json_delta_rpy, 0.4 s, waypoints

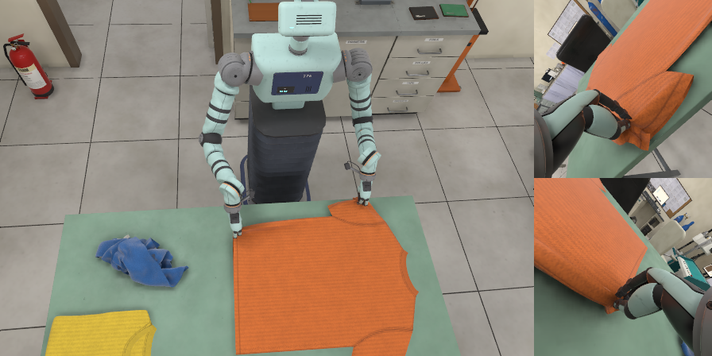R 545 -259 860, 0 0 -100, 100 0 0, 0, tips 13 37 102, 19 47 105, 3 45 104. L 449 255 861, 0 0 -100, -100 1 0, 0, tips 12 -41 101, 18 -48 105, 1 -45 104. Base. Camera 1106 -287 2289, -48 10 -87, 10 99 6

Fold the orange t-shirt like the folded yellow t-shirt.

{"right": {"position": {"x": -25.8, "y": 0.0, "z": -1.7}, "thumb": {"thumb_x": 5.0, "thumb_y": 30.8, "thumb_z": -20.1}, "index": {"index_x": -3.0, "index_y": -25.2, "index_z": -14.1}, "middle": {"middle_x": 0.9, "middle_y": -10.2, "middle_z": -5.2}}, "left": {"position": {"x": -25.8, "y": 0.0, "z": -0.3}, "thumb": {"thumb_x": 6.3, "thumb_y": -27.0, "thumb_z": -18.2}, "index": {"index_x": -1.6, "index_y": 24.3, "index_z": -13.2}, "middle": {"middle_x": 3.4, "middle_y": 10.2, "middle_z": -5.7}}}
